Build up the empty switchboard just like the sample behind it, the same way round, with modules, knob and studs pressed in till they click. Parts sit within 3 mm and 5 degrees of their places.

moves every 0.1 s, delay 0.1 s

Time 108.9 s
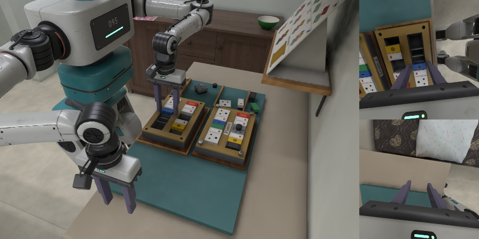C540 R461643335500600500407500537056e386578336 L487649437500600500407500537056e520579505

L500492500501496499481
L500484500503490499500
L500483500506479499500
L500486500509468499500
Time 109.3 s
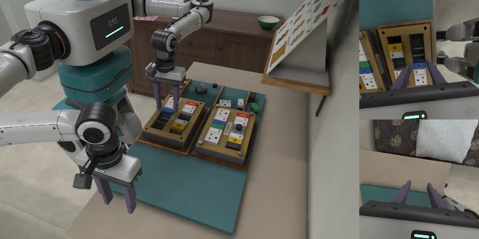C540 R461643335500600500407500537056e386578336 L487645437501600502405500530056e520576503

L500492500511461500500e494493482
L500497500511458501500e495497486
L500500500511458503500
L499501500511458505500
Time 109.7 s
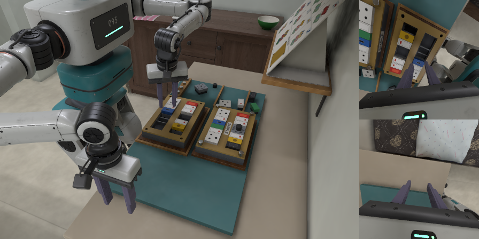C540 R461643335500600500407500537056e386578336 L487641437495598517404500473037e517574496

L499500500509458506500e502506503
L502500501508458508500
L510500505507458509500
L520500509505457510500
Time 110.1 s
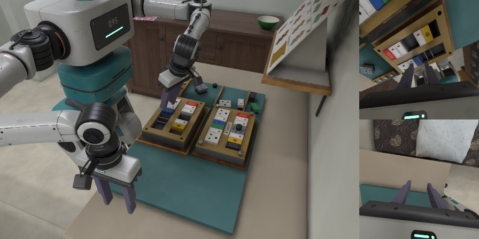C540 R461643335500600500407500537056e386578336 L487641437472594521440500420037e518577497

L536499515503457511500e511507549
Re500500500 L551498521501458512500
L558497524499458512500
L559498526498458511500
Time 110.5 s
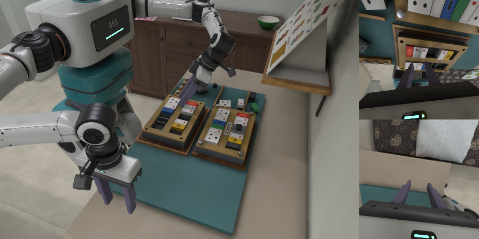C540 R461643335500600500407500537056e386579336 L503640444449586499502500400037e522580518

L559499526496458510500
L560498525494458509500
L560498525493459508500
L560498524491458507500
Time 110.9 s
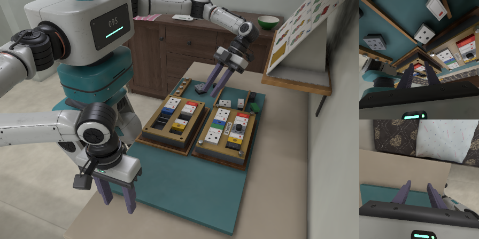C540 R461643335500600500407500537056e386578336 L530639455449575458563500422037e519585543

L560498524490458506500
L559499523490459504500
L555502516490461502500e480502533
L549505508491466500500
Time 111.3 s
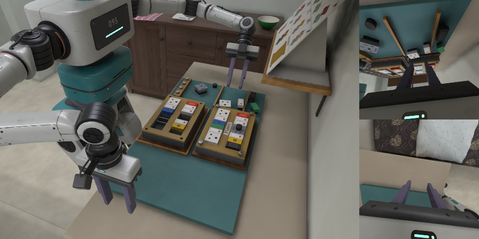C540 R461643335500600500407500537056e386578336 L557639466481563424597500476037e511589563

L534511494494478499500
L519516480497489499500
L509519473
L504518473500499500500
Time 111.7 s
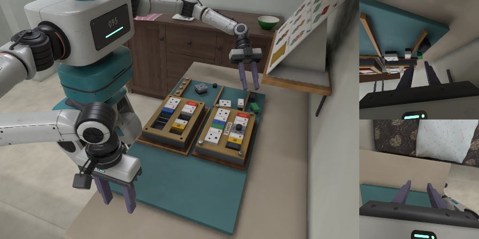C540 R461643335500600500407500537056e386578336 L573643464510555417599500512037e508591566

L502513480
L501507489
L500503495
hold
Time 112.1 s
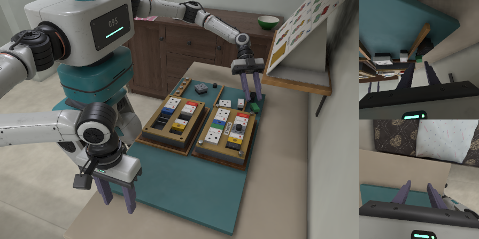C540 R461643335500600500407500537056e386578336 L574649456511555417599500513037e511595559

hold
L500500500
L501501499
L502504493
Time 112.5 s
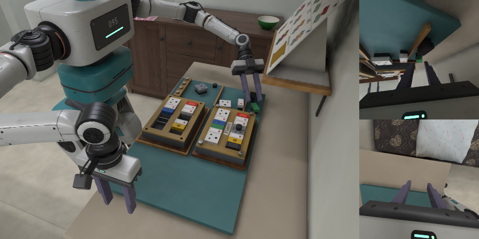C540 R461643335500600500407500537056e386578336 L574649455511555417599500513037e511595559

L502507488500499500500
L503508487
L502507489
L501504495
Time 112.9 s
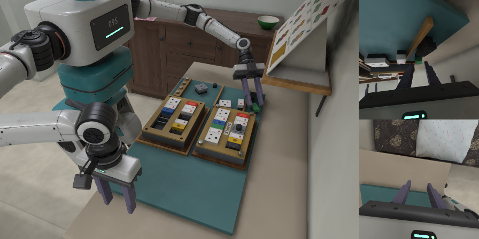C540 R461643335500600500407500537056e386578336 L575652450511555417599500514037e513597555

hold
L500500500
L500500500500500500463
hold
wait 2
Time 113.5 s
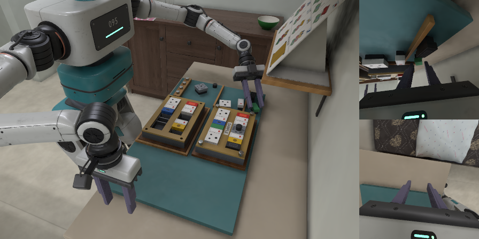C540 R461643335500600500407500537056e386578336 L575653449511555417599500514037e513597554

hold
hold
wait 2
L499496506
L498491514
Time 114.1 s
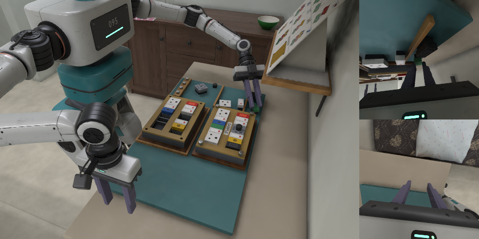C540 R461643335500600500407500537056e386578336 L575653449511555417599500514021e513597554

L497482526
L493476534499502500500
L483473532499508500500e489484525
L472473525500516500500e492486517
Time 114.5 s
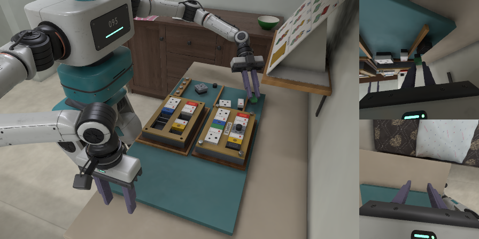C540 R461643335500600500407500537056e386578336 L573645460511555417599500513021e509594563

L457471516500526500500e498491506
L445470508500534501500e505493495
L441471503500538501500e511493485
L439474497500540500500
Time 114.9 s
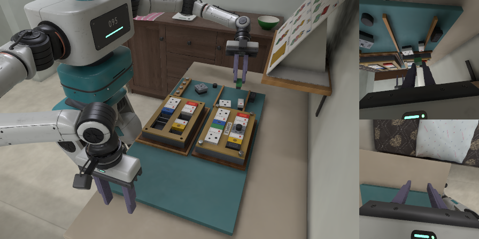C540 R461643335500600500407500537056e386578336 L556633468482555418598500478021e508588567

L441482485500540500500
L443490474500539501500
L444494467500539501500
L444495465500539500500e519499432
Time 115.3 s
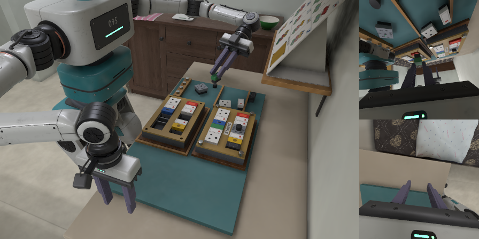C540 R461643335500600500407500537056e386578336 L529625462439554443568500427021e516588552

L444495465500538500500e513496427
L445495466500538500500e505496421
L446496466500538500500e495495416
L447497466500536500500e485492414
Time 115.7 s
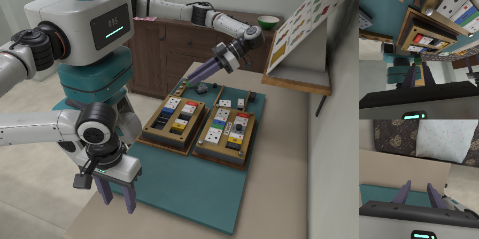C540 R461643335500600500407500537056e386578336 L505623447417554488515500401021e521587520

L453502470500531500500e478483424
L464509477499524500500e475477441
L480520487499513500500e482490464
L493530496
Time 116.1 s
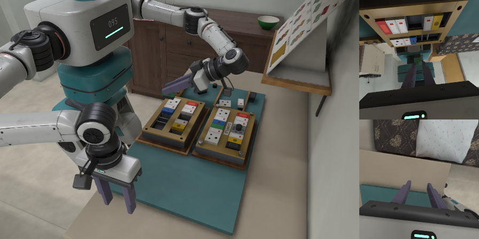C540 R461643335500600500407500537056e386578336 L484624435421554528467500406021e512580486

L499534499
L500531500500500500500
L500523500
L500513500
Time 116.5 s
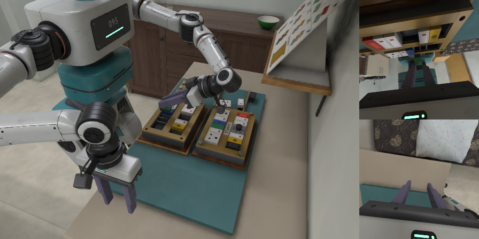C540 R461643335500600500407500537056e386578336 L482637434422554531463500407021e509586481

L500506500
hold
hold
hold
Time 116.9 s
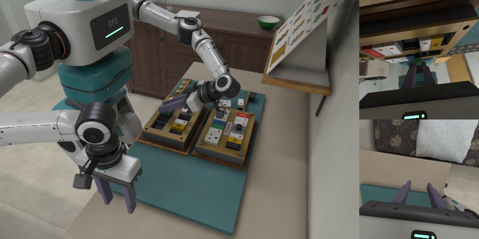C540 R461643335500600500407500537056e386578336 L482641434422554531463500407021e508588481

L500502500
L500504500
L499506500
L500506500
L500504500
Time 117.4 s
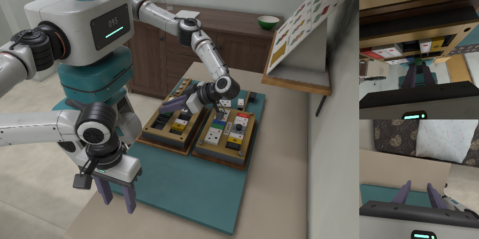C540 R461643335500600500407500537056e386578336 L482643434422554531463500407021e508589480

hold
L501500500499500499500
hold
hold
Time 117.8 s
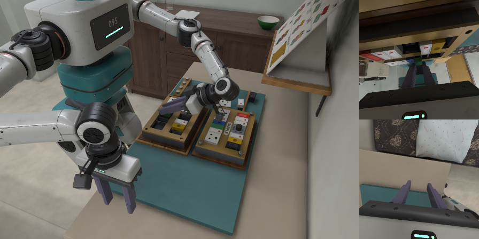C540 R461643335500600500407500537056e386578336 L482644434422554531463500407021e508589481

L501501500
L500502500
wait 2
L500501500500500500510
L500501500500500500509
hold
L500501500
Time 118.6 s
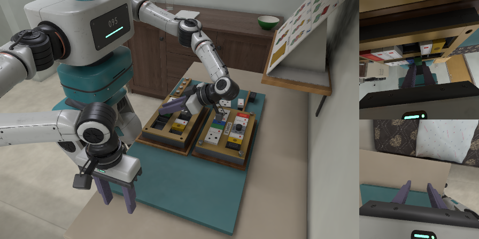C540 R461643335500600500407500537056e386578336 L482644434422554531463500407027e508589481

hold
hold
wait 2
L500494500
L500489500500500499500
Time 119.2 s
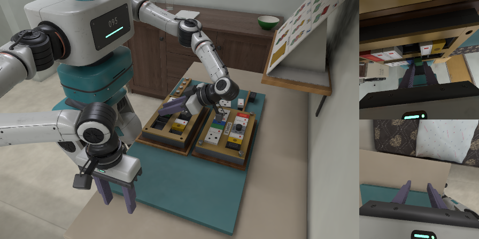C540 R461643335500600500407500537056e386578336 L482644434422554531463500407030e508590481

L501493499497500491500e511480512
L502500499493500483500
L503502499490500476500
L503503499488499470500
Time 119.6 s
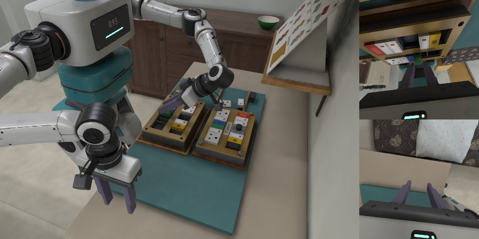C540 R461643335500600500407500537056e386579336 L483642433434570527463500407030e512582486

L503503498487499466500
L504503498486500463500e501450518
L503503498487501466500e494451509
L501502499489501474500
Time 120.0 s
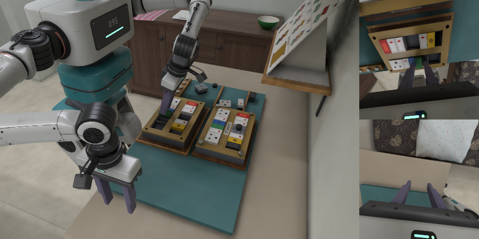C540 R461643335500600500407500537056e386578336 L485643432480598508464500407030e516562497

L500501499493500484470
hold
L500501500
hold
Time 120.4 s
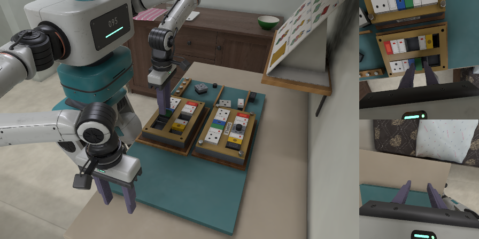C540 R461643335500600500407500537056e386578336 L485643432500600500463500407024e513551497

hold
hold
L500502500
L500505500
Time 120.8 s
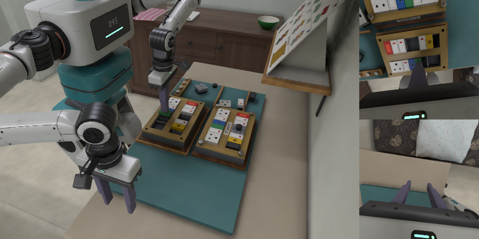C540 R461643335500600500407500537056e386578336 L485644432500600500464500407000e514552497

L500508500500500499500
L500510501
L500512501
L500513501
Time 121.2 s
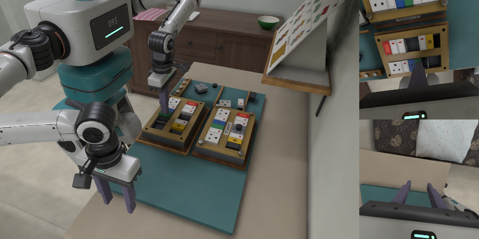C540 R461643335500600500407500537056e386578336 L485646432501600500464500407000e514553497

L500516501
L500519501
L500519501
hold
